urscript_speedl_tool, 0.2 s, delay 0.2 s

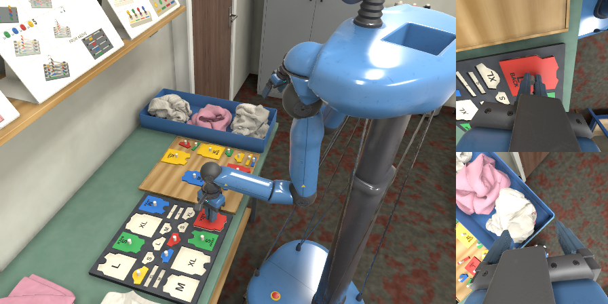R 238 878 1603, -26 91 34, 80 0 60, 94. L -38 1064 959, 0 100 0, 79 0 -62, 11. Base. Camera 1105, 2 62 79, 100 -2 0

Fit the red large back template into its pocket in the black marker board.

speedl(in_tool([0.000, 0.000, 0.000, 0.00, 0.00, 0.00]), a=5) # right
rq_move(0) # right
speedl(in_tool([0.000, -0.001, 0.005, 0.00, 0.00, 0.00]), a=5) # left
rq_move(179) # left
set_base([0.000, 0.000, 0.00])
